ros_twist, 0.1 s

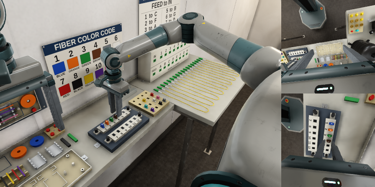R 623 -123 64, 0 0 -100, 100 2 0, 27. L 454 261 316, 0 0 -100, 0 100 0, 128. Base. Camera 98 319 627, 54 -63 -56, -76 -65 0

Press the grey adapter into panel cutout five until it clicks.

right_twist: {linear: {x: -0.070, y: -0.218, z: 0.012}, angular: {x: 0.00, y: 0.00, z: 0.00}}
right_gripper: {position: 0.027}
left_twist: {linear: {x: 0.000, y: 0.000, z: 0.000}, angular: {x: 0.00, y: 0.00, z: 0.00}}
left_gripper: {position: 0.128}
cmd_vel: {linear: {x: 0.000, y: 0.000}, angular: {z: 0.00}}
